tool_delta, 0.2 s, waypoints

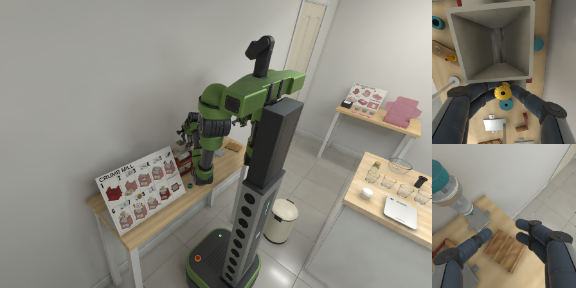R 259 784 1550, -12 77 63, 98 1 17, 36, tips 0 -27 145, 12 26 146, -12 26 146. L -106 811 1246, 0 100 0, -65 0 76, 13, tips 0 17 144, 12 -11 145, -12 -16 146. Base. Camera 981, 6 53 84, 99 -11 0

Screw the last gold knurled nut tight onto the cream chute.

R500500500500500500499t500501499i500500499m500500500 L500499499500500500499t500501500i500498500m500499500 B500500500
